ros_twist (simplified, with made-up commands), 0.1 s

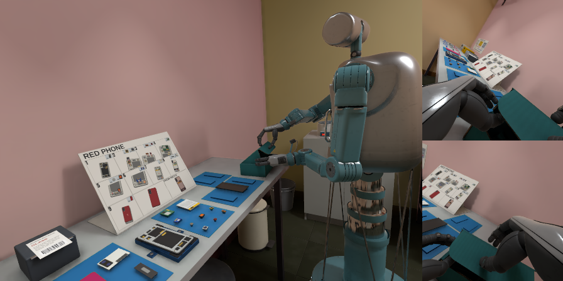R 458 -5 146, 23 37 -90, 95 10 29, 35, tips 16 22 125, 21 72 126, 4 72 125. L 459 83 84, 95 -20 -22, -22 -97 -7, 23, tips 15 -27 124, 21 -65 125, 4 -66 125. Base. Camera 10 1122 433, 57 -80 -19, -82 -56 -9

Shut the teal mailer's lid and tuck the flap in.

right_twist: {linear: {x: 0.004, y: 0.000, z: -0.005}, angular: {x: 0.00, y: 0.00, z: 0.00}}
right_gripper: {position: 0.035}
right_thumb: {thumb_x: 0.000, thumb_y: 0.000, thumb_z: 0.000}
right_index: {index_x: 0.000, index_y: 0.000, index_z: 0.000}
right_middle: {middle_x: 0.000, middle_y: 0.000, middle_z: 0.000}
left_twist: {linear: {x: -0.094, y: -0.007, z: 0.000}, angular: {x: 0.00, y: 0.00, z: 0.00}}
left_gripper: {position: 0.024}
left_thumb: {thumb_x: 0.000, thumb_y: 0.000, thumb_z: 0.000}
left_index: {index_x: 0.000, index_y: 0.000, index_z: 0.000}
left_middle: {middle_x: 0.000, middle_y: 0.000, middle_z: 0.000}
cmd_vel: {linear: {x: 0.000, y: 0.000}, angular: {z: 0.00}}
